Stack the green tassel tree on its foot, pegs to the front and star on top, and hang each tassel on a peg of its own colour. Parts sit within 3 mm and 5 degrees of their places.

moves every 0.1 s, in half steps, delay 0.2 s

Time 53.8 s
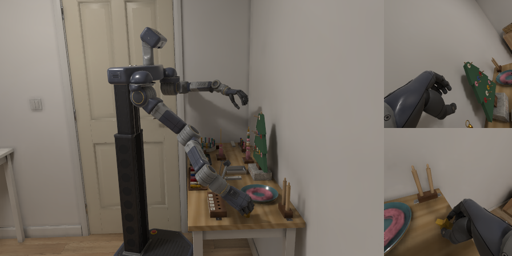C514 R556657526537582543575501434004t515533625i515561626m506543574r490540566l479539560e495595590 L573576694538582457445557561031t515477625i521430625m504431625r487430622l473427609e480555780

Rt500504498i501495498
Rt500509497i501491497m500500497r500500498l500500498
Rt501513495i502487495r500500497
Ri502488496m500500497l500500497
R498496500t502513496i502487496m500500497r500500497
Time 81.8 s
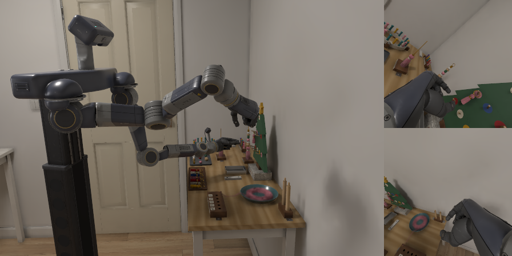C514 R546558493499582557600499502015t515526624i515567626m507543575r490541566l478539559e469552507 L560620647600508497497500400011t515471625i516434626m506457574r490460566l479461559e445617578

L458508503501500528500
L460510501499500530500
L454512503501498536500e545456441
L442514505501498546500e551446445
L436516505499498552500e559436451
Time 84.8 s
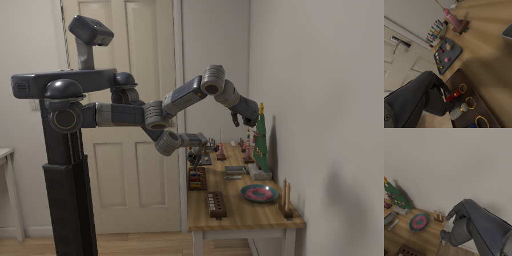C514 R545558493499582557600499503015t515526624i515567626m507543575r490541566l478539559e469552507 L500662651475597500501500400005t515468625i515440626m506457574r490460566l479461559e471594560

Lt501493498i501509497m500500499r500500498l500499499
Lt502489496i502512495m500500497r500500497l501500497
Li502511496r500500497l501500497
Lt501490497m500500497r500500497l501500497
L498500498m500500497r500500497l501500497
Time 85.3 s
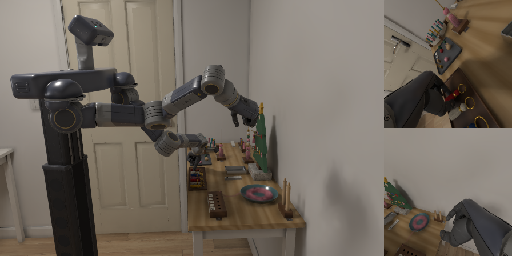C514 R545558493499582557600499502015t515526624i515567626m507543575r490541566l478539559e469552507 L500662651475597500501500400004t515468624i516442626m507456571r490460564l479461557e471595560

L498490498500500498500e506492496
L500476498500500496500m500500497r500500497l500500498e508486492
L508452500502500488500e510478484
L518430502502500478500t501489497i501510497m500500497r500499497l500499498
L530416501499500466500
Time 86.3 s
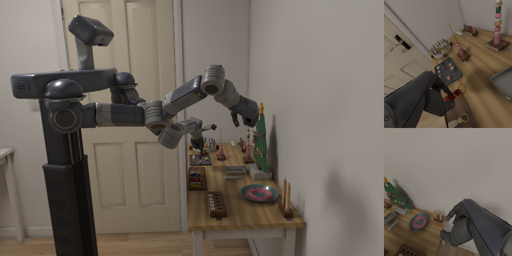C514 R545558493499582557600499503015t515526624i515567626m507543575r490541566l478539559e469552507 L516634652522598500501500400004t515468624i516442626m507456563r490459557l479459552e477582552

L564432505501500446500
L564434505501500444500
L564434505501500444500
L566434505501500444500
L570436504501498444500
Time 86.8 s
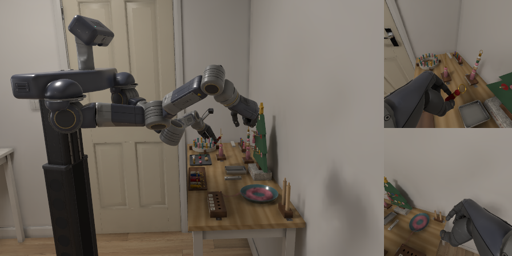C514 R545558493499582557600499503015t515526624i515567626m507543575r490541566l478539559e469552507 L538612654571570501502500400004t515468624i516442626m507455563r490457556l478458551e477581552

L572438502501498446500
L568440502501500448500
L562446503501500452500
L546460503501500464500
L528474501501500476500
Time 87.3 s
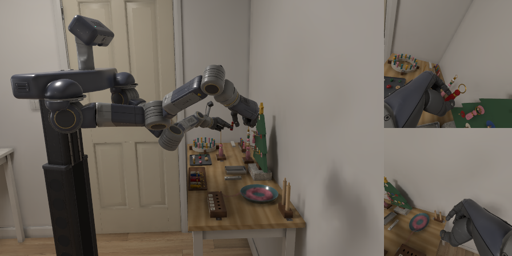C514 R545558493499582557600499502015t515526624i515567626m507543575r490541566l478539559e469552507 L557596655594533502502500400004t515468624i516442626m507455563r490457556l478458551e475589558

L510486500500500488500
hold
L498496498
hold
hold
R496506498 L496504500
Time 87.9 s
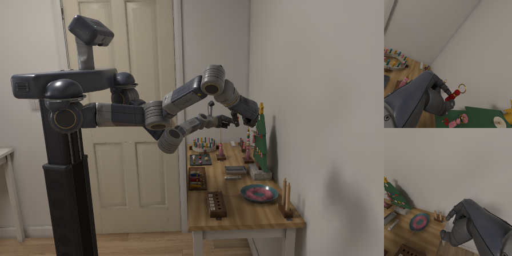C514 R545558493499582557600499502015t515526624i515567626m507543575r490541566l478539559e469552507 L561592655597522502502500400004t515468624i516442626m507455563r490457556l478458551e474591560

R496516498e502516496 L496516498e500516500
R498528500e502530496 L498528498e504528498
R498538500e502540496 L498536498e504538498
R498546498e500546498 L498544500e500544502
R496550498e500548498 L498550500e496548502
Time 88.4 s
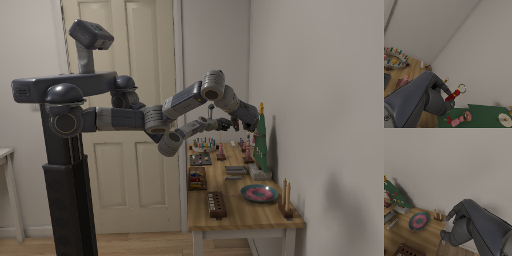C514 R545566493499582557600499502015t515526624i515567626m507543575r490541566l478539559e469558507 L561600655597522502502500400004t515468624i516442626m507455563r490457556l478458551e474598560

R496548500e500546498 L496548498e496546502
R496538500e500540496 L496538498e500540500
R496536498e502538496 L498536498e502536500
R496538498e502538496 L498538498e502538500
R498540498e502540496 L498540500e502540500
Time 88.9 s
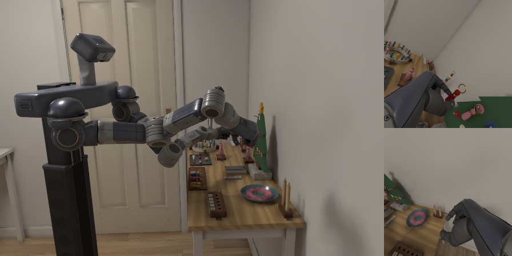C514 R545577493499582557600499503015t515526624i515567626m507543575r490541566l478539559e468571507 L561612655597522502502500400004t515468624i516442626m507455563r490457556l478458551e473610560

R498540498e502540496 L498538500e502540500
R496538498e502540496 L498536498e502538500
R496536500e502540496 L496536498e502538498
R496540500e500542498 L496540498e500540500
R498538498e502538496 L498538500e500538500
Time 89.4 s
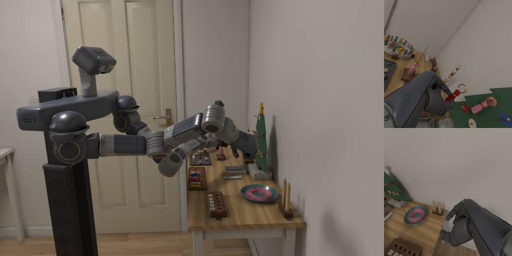C514 R545589493499582557600499502015t515526624i515567626m507543575r490541566l478539559e468582507 L561623655597522502502500400004t515468624i516442626m507455563r490457556l478458551e473622560

R498538498e502538496 L498536500e502536500
R496536498e502538496 L498534498e502536500
R496534500e502536498 L498532498e502534498
R498524500e502530496 L498524498e506528498
R498514498e502518496 L498512500e506518498
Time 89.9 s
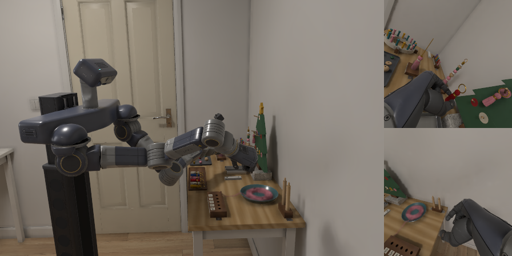C514 R545600493499582557600499502015t515526624i515567626m507543575r490541566l478539559e468593507 L561634655597522502502500400004t515468624i516442626m507455563r490457556l478458551e474632560

L498502500e504506498
Le502498500
hold
R496500500
hold
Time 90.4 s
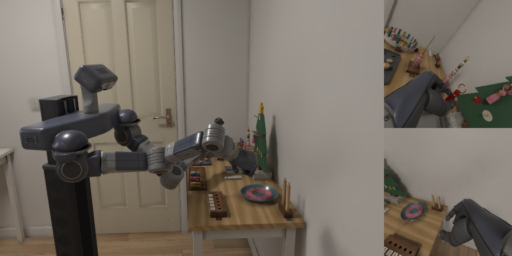C514 R545601493499582557600499502015t515526624i515567626m507543575r490541566l478539559e469595507 L561635655597522502502500400004t515468624i516442626m507455563r490457556l478458551e474634560

L504498496
L516498492
L534498489
L552500487
L556500485
L546500487
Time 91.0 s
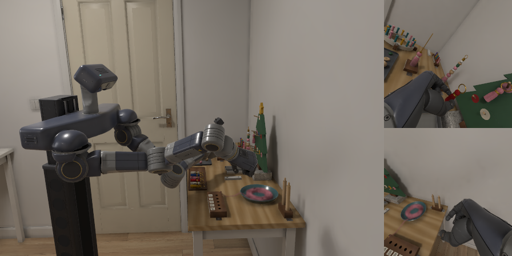C514 R545601493499582557600499502015t515526624i515567626m507543575r490541566l478539559e469595507 L569636654597522502502500400004t515468624i516442626m507455563r490457556l478458551e478631560

L526500493500498498500
L508498498
L500496498500500500500
L498498498
hold
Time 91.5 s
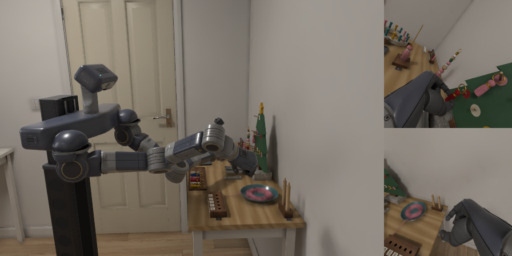C514 R545602493499582557600499502015t515526624i515567626m507543575r490541566l478539559e469595507 L576636652598522503503500400004t515468624i516442626m507455563r490457556l478458551e480627562

hold
L504500504500508498500
L512504508500516498500
L516510510500514498500
L520512504500510498500
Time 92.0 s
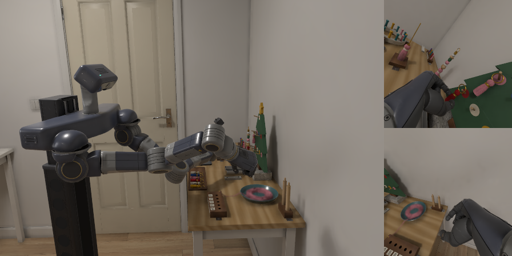C514 R545602493499582557600499502015t515526624i515567626m507543575r490541566l478539559e469595507 L578636653598521497497500400004t515468624i516442626m507455563r490457556l478458551e480631566

L520512500
L516512500
L512508500
L508506500
hold
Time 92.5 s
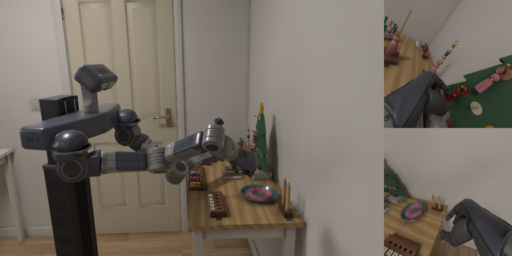C514 R545602493499582557600499502015t515526624i515567626m507543575r490541566l478539559e469595507 L583640653598521493492500400004t515468624i516442626m507455562r490457556l478458551e479634572

hold
hold
Lt501495499i501505499
L498498498t501500500i500501500
Lt500502500i500499500
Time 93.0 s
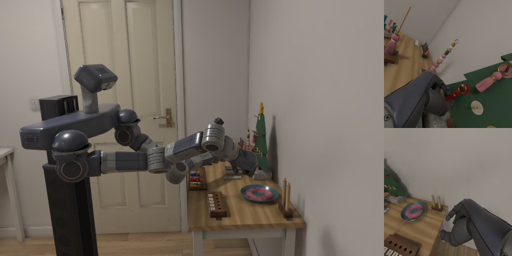C514 R545602493499582557600499502015t515526624i515567626m507543575r490541566l478539559e469595507 L584641653598521493493500400005t515468624i516441626m507455562r490457556l478458551e480634573

Lt500503500i500497500
Lt500503500i500496500
Lt500506500i499492500m500500502r500501502l500501501
Lt500503500i499494499m500503504r500503503l500502505
Lt500501500m500500505r500502506l500501504
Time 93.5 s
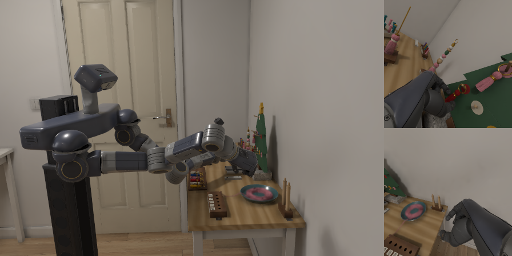C514 R545602493499582557600499503015t515526624i515567626m507543575r490541566l478539559e469595507 L584641653598521493493500400012t515473625i516437626m507455563r490457556l478458551e480634573

Lm500502506r500501504l501502504
Lm499500507l501501504
Lr500500502l501501504
Lm500499504r500500502
Lr500500502
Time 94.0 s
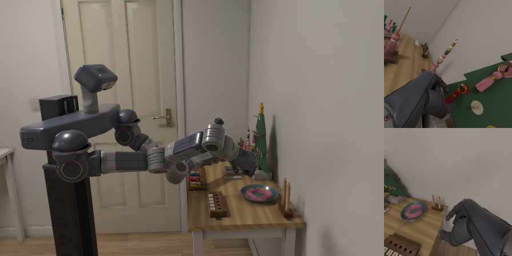C514 R545602493499582557600499502015t515526624i515567626m507543575r490541566l478539559e469595507 L584641653598521493493500400014t515474625i515432625m506457572r490460562l479461558e480634573

Lr500500502l500500501
Lr500500502
L492498498r500500502
L482498498
L466498499
L448496499502500502500
L432496506502500508500t500497500i500502500
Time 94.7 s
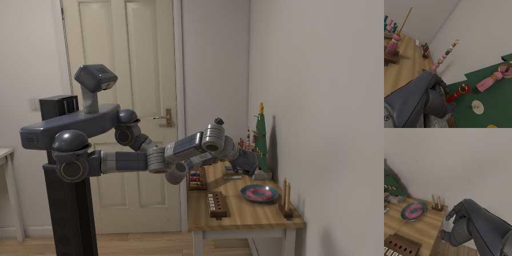C514 R545602493499582557600499503015t515526624i515567626m507543575r490541566l478539559e469595507 L582641653598521493493500400014t515474625i515432625m507457574r490460566l479461560e478636571

L420498518500500518500t500493499i501506499m500500499r500500499l500499499
L415498532501500526500t500498500i500501500m499500500r499500500l501500500
L411500544503500534500t500501500i500500501r500500501
L409502554503498540500r500500501l500500501
L409502560503498542500m500500501
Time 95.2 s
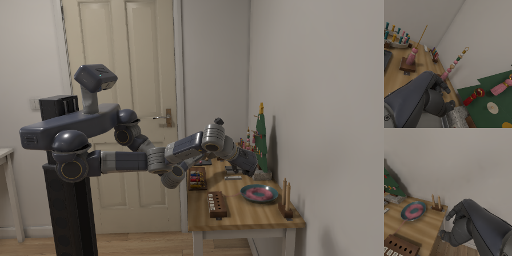C514 R545602493499582557600499503015t515526624i515567626m507543575r490541566l478539559e469595507 L561641659593536493493500400009t515470624i515435625m506457573r490460565l479461559e476636567

L413500560501498542500i500501499e531476541
L415502562501498542500e531474549
L417502564503500544500e525478557
L417502564503500544500e519482564
L419504564501498544500e515482566
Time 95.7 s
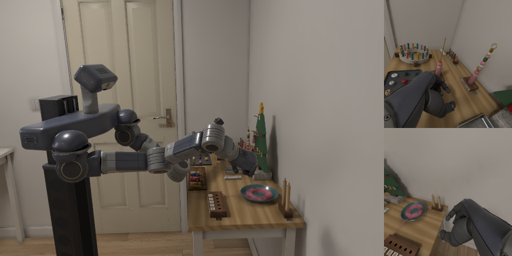C514 R545602493499582557600499502015t515526624i515567626m507543575r490541566l478539559e469595507 L536644676572570496495500400011t515472624i516435625m506457574r490460566l478461560e484630580

L419504566501498544500e512482568
L421504566503498546500e506484568
L421506566503498546500
L421506566501498544500
L421506566501500544500
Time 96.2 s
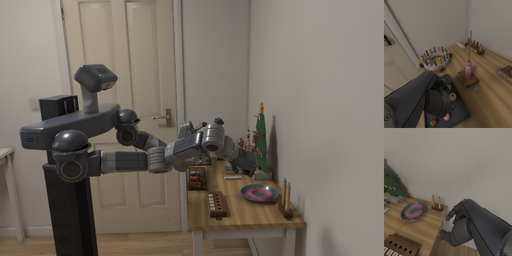C514 R545602493499582557600499503015t515526624i515567626m507543575r490541566l478539559e469595507 L510647696531595498497499400011t515472624i516435625m506457575r490460566l478461560e486626599

L421506566501500544500
L421508568501498542500
L423508568503498542500
L423510566503500542500e477492559
L423510564501500540500
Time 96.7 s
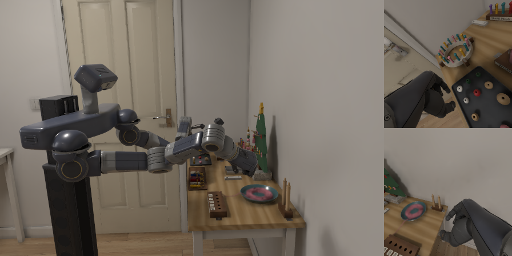C514 R545602493499582557600499502015t515526624i515567626m507543575r490541566l478539559e469595507 L489650714494600498499498400011t515472624i516435625m506457575r490460566l478461560e481624618

L427508562501498538500
L439508551501498532500
L457506535500500522500
L474502521502500512500
L490498506502500504500
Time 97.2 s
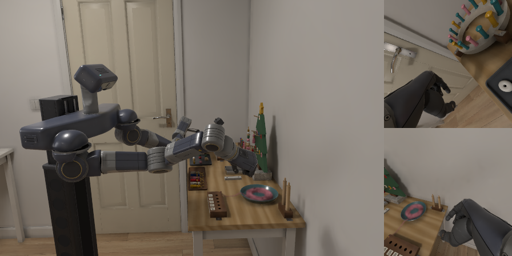C514 R545601493499582557600499503015t515526624i515567626m507543575r490541566l478539559e469595507 L468653731458591498500497400011t515472624i516435625m506457575r490460566l478461560e473622631

hold
hold
L498500498500500500500
hold
hold
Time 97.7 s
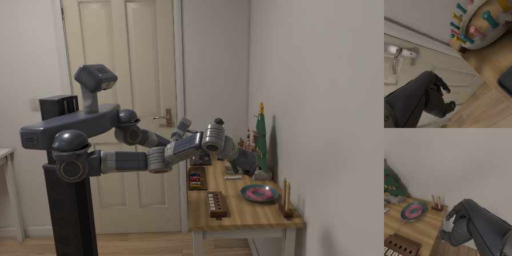C514 R545602493499582557600499502015t515526624i515567626m507543575r490541566l478539559e469595507 L467652732456590498500498400011t515472624i516435625m506457575r490460566l478461560e472622632

B501498500
B505493500
L498496498 B511485500
B517476500
B522468500
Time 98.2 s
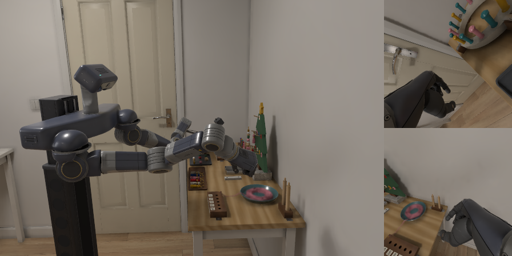C514 R546601492499582557600499503015t515526624i515567626m507543575r490541566l478539559e470595503 L468653730456590498500498400011t515472624i516435625m506457575r490460566l478461560e474622629

B527462500
B531457500
B534453500
B536449500
B537447500
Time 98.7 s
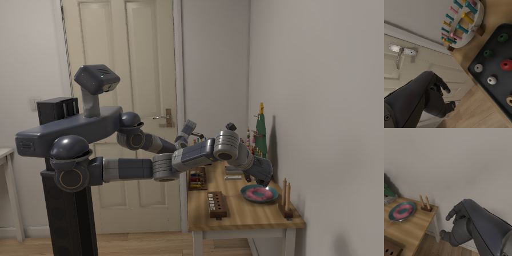C514 R555602468499582557600499502015t515526624i515567626m507543575r490541566l478539559e480595478 L477653706456590498500498400011t515472624i516435625m506457575r490460566l478461560e484622604

B538446500
B538446500
B537448500
B535451500
B533454499
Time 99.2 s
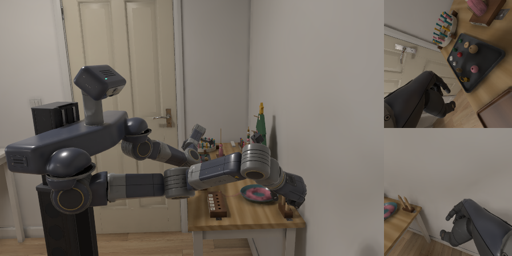C514 R569602434499582557600499503015t515526624i515567626m507543575r490541566l478539559e494595444 L491652673456590498500498400011t515472624i516435625m506457575r490460566l478461560e498622570

B529459500
B524465500
B520472500
B515479500
B509487500
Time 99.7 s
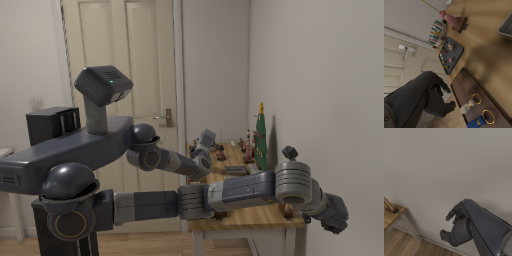C514 R580602407499582557600499502015t515526624i515567626m507543575r490541566l478539559e504595420 L502652646456590498500498400011t515472624i516435625m506457575r490460566l478461560e507622546

hold
hold
hold
hold
hold
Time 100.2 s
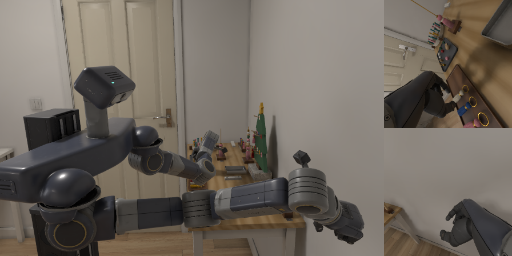C514 R581601403499582557600499503015t515526624i515567626m507543575r490541566l478539559e505595416 L503653642456590498500498400011t515472624i516435625m506457575r490460566l478461560e509622542

hold
hold
hold
hold
hold
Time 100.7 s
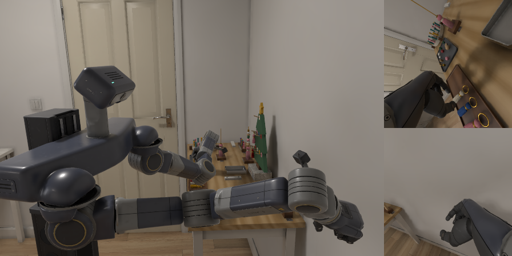C514 R582602402499582557600499502015t515526624i515567626m507543575r490541566l478539559e505595416 L504653641456590498500498400011t515472624i516435625m506457575r490460566l478461560e509622542

L494504500
L488512500502498500500
L484522502
L484528502
L486528502502500500500
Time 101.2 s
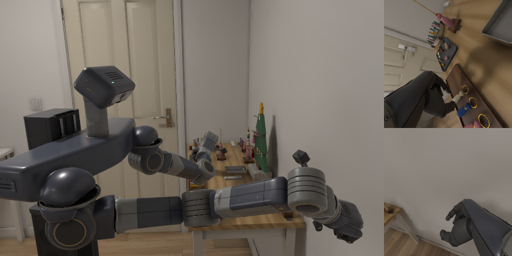C514 R582602403499582557600499502015t515526624i515567626m507543575r490541566l478539559e505595416 L502656642456590499501499400011t515472624i516435625m506457575r490460566l478461560e508624542

L490526498t500496500i500502500
L494518498t500495500i500503500
L498508498t500495500
Lt500495500i500503500
L498500498t500498500i500504500
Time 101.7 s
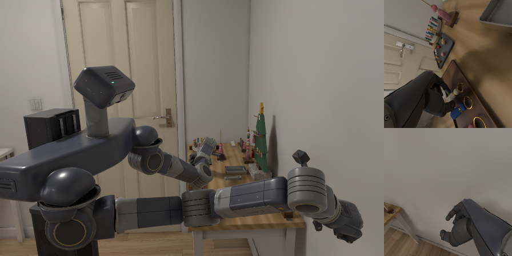C514 R582602403499582557600499502015t515526624i515567626m507543575r490541566l478539559e505595416 L500662642456590499501500400007t515468624i516437625m506457575r490460566l478461560e506627541

Lt500498499i500502499
Lt501494498i501506498m500500498r500500498l501500498
Lt501490497i501508497m500500497r500500497l501500497
Lm500500497
L498496498i501508498m500500497r500500497l501500497
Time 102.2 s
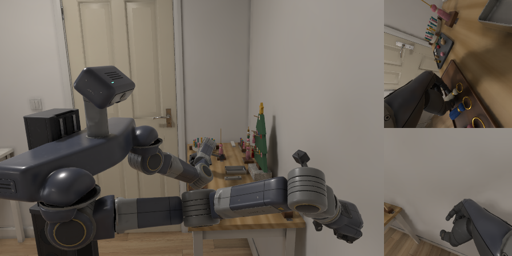C514 R582602403499582557600499502015t515526624i515567626m507543575r490541566l478539559e505595416 L500662642456590499501500400004t515467624i516438625m506456574r490460565l479461559e506627541

L498488498500500498500m500500497r500500497
L502474498500500496500m500500497l501500498
L512456498500500488500m500500497r500500497l500500498
L524440497501498476500
L542436497501498462500m500500497r500499497l500500498
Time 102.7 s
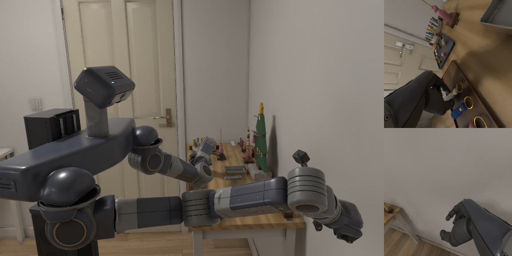C514 R582602403499582557600499502015t515526624i515567626m507543575r490541566l478539559e505595416 L502657642460592499501499400004t515466624i516439625m506456569r490460561l479461555e508625541

L558440497501500452500
L570452496501500448500m500500497r500499498l500499498e524456499
L576462496501498446500e522462496
L576470498501498446500m500499497r499499498e516472496
L576476498501500446500e514478492
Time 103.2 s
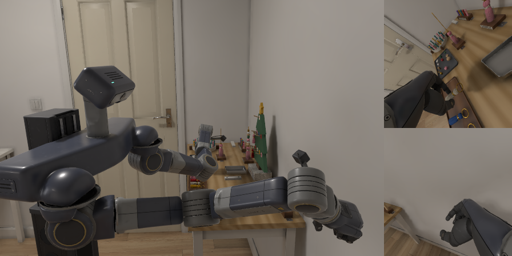C514 R582602403499582557600499502015t515526624i515567626m507543575r490541566l478539559e505595416 L518644642498600500502500400004t515466624i516439625m506456565r490459558l479460552e514614541

L576478496501500446500r499499499l500499499
L576480496503498446500
L578486496503498446500
L580488496501500446500
L582490496501500446500
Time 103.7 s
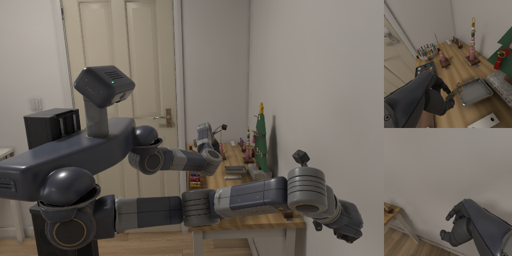C514 R582602403499582557600499502015t515526624i515567626m507543575r490541566l478539559e505595416 L542638641548588501503500400004t515466624i516439625m506455563r490458556l478459551e517610538

L586492496503498446500
L586496498503498450500e506502492
L578498498501498454500
L560498499501500466500
L538500499502500478500
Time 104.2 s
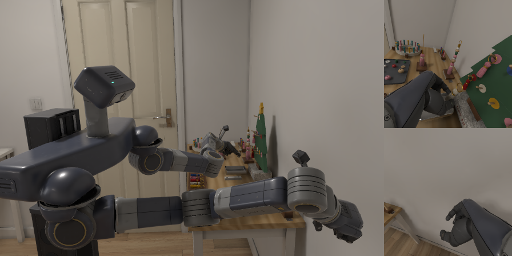C514 R582602403499582557600499502015t515526624i515567626m507543575r490541566l478539559e505595416 L570635641586551503503500400004t515466624i516439625m506455563r490458556l478459551e518611536

L516500498
hold
L498498498500500498500
hold
hold
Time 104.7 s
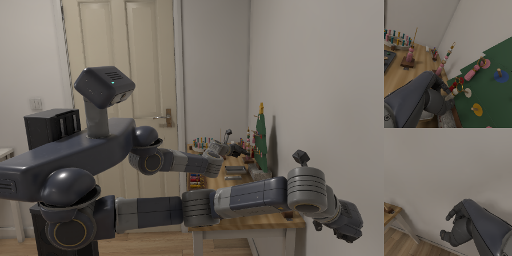C514 R582602403499582557600499502015t515526624i515567626m507543575r490541566l478539559e505595416 L576635641591542503503500400004t515466624i516439625m506455563r490458556l478459551e518612537

L506502498
L514506498502502500500
L520510498502504500500
L522510500
L522510500
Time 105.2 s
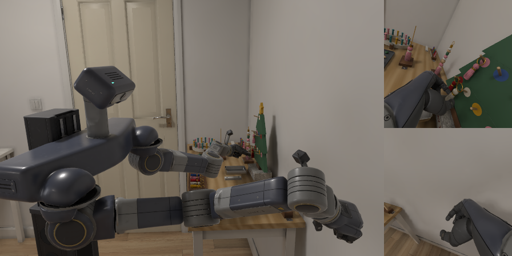C514 R582602403499582557600499502015t515526624i515567626m507543575r490541566l478539559e505595416 L578637641591542502502501400004t515466624i516439625m506455563r490458556l478459551e517612538

L518510500500500500500
L512510498
L506508498
L502502498
hold
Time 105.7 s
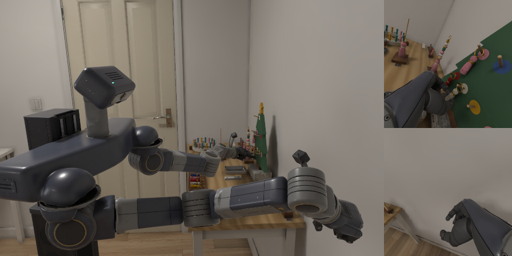C514 R582602403499582557600499502015t515526624i515567626m507543575r490541566l478539559e505595416 L584640642591542501501500400004t515466624i516439625m506455563r490458556l478459551e515612540

hold
Lt501495499i501504499
Lt501500500i500501500
Lt500502500i500498500
Lt500503500i500497500
Lt500504500i500496500
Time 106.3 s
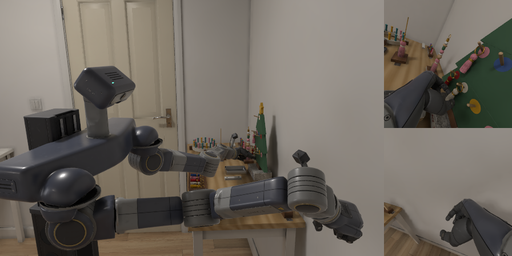C514 R582602403499582557600499502015t515526624i515567626m507543575r490541566l478539559e505595416 L584641642591542501501501400006t516468625i516438625m506455563r490458556l478459551e515612540

Lt500504500m500500501
Lt500504500m500501505r500502503l501502502
Lm500502507r500502506l501502505
Lm500502505l500501504
Li500499500m500502504r500500503l500500503
